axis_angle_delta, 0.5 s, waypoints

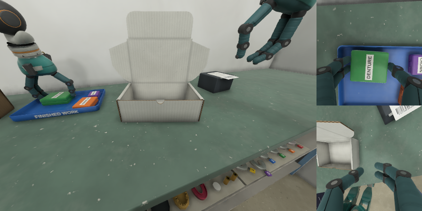R 497 -230 1042, 13 26 -96, 5 -97 -25, 24, tips 0 -21 146, 12 20 146, -12 20 147. L 582 399 892, 21 5 -98, 24 -97 0, 82, tips 0 50 145, 12 -49 147, -12 -49 147. Base. Head 0 30. Camera 199 0 1063, 87 0 -50, 0 -100 0

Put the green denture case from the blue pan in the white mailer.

right position: -0.1 0.0 0.0; gripper: 2.4; thumb: 0.0 0.0 0.0; index: 0.0 0.1 0.0; middle: 0.0 -0.1 0.0
left position: 0.0 0.0 0.0; gripper: 6.4; thumb: 0.0 -2.4 -0.2; index: 0.0 2.3 -0.2; middle: 0.0 2.3 -0.2
base: 0.0 0.0 0.0
